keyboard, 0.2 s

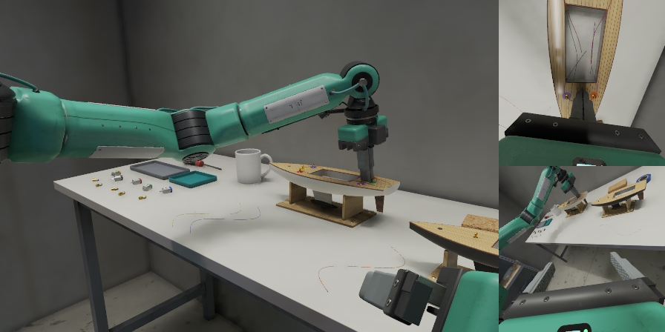R 133 178 232, -1 43 90, 89 42 -19, 110. L 247 245 835, 13 99 6, 78 -14 61, 1. Camera 1153, -1 25 97, 100 4 0

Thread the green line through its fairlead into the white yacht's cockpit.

L> a8 r5 w8 z4
